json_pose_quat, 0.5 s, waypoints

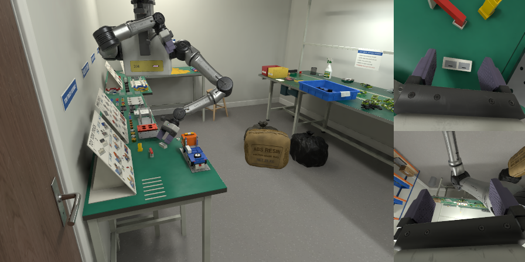R 207 166 532, 16 43 -89, -95 -16 -25, 94. L 410 109 49, 44 -55 -71, -78 -62 0, 72. Base. Camera 1739 260 674, -92 3 -40, 4 100 -1
{"right": {"position": [0.207, 0.166, 0.532], "rotation": [0.223, -0.759, 0.607, 0.073], "gripper": 0.094}, "left": {"position": [0.410, 0.109, 0.049], "rotation": [0.166, 0.833, -0.401, 0.344], "gripper": 0.072}, "base": [0.000, 0.000, 0.000]}

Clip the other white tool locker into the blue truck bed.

{"right": {"rotation": [0.223, -0.758, 0.609, 0.074]}, "left": {"position": [0.410, 0.109, 0.024], "gripper": 0.032}}
